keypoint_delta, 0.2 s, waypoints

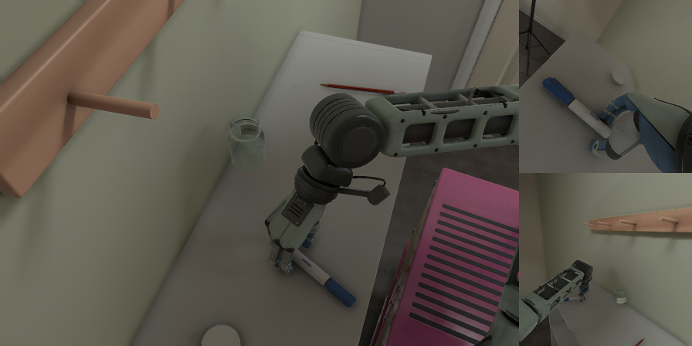R 23 635 312, -1 100 0, -70 -1 -71, 35, tips 13 15 104, 20 63 105, 5 63 105, -8 34 56, -18 33 50. Camera 648, -4 80 59, 100 5 0

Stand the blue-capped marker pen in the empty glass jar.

R500500501503501503497501496t500500500i500500500m500500500r500500500l501500501
